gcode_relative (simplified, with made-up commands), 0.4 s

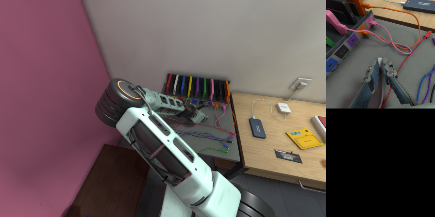R 539 21 38, 50 -51 -70, -70 -71 2, 11. Base. Camera -5 154 696, 63 16 -76, 24 -97 0

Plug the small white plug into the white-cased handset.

G91 G1 X-20.2 Y23.9 Z42.7 A-12.8 B5.1 C4.0 S2.6
